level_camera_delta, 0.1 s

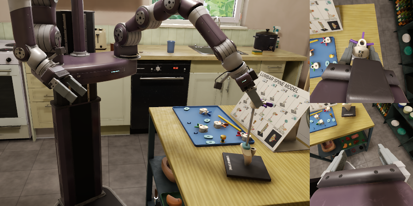R -257 325 882, 77 62 -14, -7 -13 -99, 94. L 389 333 919, 62 79 -7, -12 1 -99, 49. Base. Camera 627, 2 36 93, 100 -4 0

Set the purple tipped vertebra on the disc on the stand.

R500500500500500500500 L501505500500500500490 B500500500
